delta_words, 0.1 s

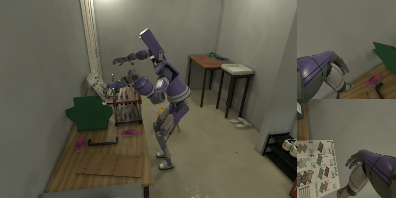R -383 593 2184, -66 62 41, -71 -35 -61, 71, tips 14 4 124, 21 90 125, 4 90 125, -13 90 121. L -265 533 1148, -34 94 -4, 93 34 12, 30, tips 15 -24 124, 21 -69 125, 4 -70 125, -13 -70 121. Base. Camera 955, -1 43 90, 100 1 0

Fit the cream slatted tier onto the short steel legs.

R right 7 down 6 away 14 tipnear 6 cw 7 tipright 4t500500500m500500499r500501500 L right 0t500500500i500500500m499500500r500500500 B500500500
